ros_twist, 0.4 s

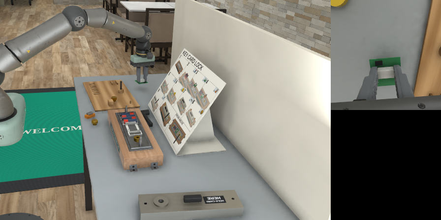R 677 258 57, 0 0 -100, -97 -23 0, 25. Base. Camera 286 -1308 656, 29 86 -43, 96 -29 6

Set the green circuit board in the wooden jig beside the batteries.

twist: {linear: {x: -0.057, y: -0.191, z: 0.135}, angular: {x: 0.00, y: -0.02, z: 0.54}}
gripper: {position: 0.000}
cmd_vel: {linear: {x: 0.000, y: 0.000}, angular: {z: 0.000}}
